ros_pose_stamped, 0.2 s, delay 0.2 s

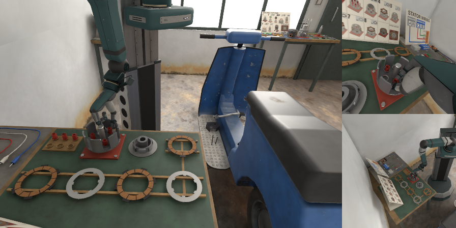R 249 -416 65, 39 -4 -92, -13 -99 -1, 4, tips 16 32 124, 16 59 126, 7 45 66. Base. Camera 790 -666 499, -56 61 -55, 72 69 3
pose: {position: {x: 0.2490, y: -0.4158, z: 0.0646}, orientation: {x: 0.977, y: -0.066, z: 0.201, w: 0.006}}
gripper: {position: 0.0043}
thumb: {thumb_x: 0.0160, thumb_y: 0.0324, thumb_z: 0.1240}
index: {index_x: 0.0156, index_y: 0.0590, index_z: 0.1255}
middle: {middle_x: 0.0067, middle_y: 0.0445, middle_z: 0.0657}
base: {forward: 0.0000, left: 0.0000, turn_left: 0.000}

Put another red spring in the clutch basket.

pose: {position: {x: 0.2489, y: -0.4160, z: 0.0614}, orientation: {x: 0.977, y: -0.066, z: 0.201, w: 0.006}}
gripper: {position: 0.0000}
thumb: {thumb_x: 0.0165, thumb_y: 0.0363, thumb_z: 0.1231}
index: {index_x: 0.0160, index_y: 0.0543, index_z: 0.1242}
middle: {middle_x: 0.0067, middle_y: 0.0445, middle_z: 0.0658}
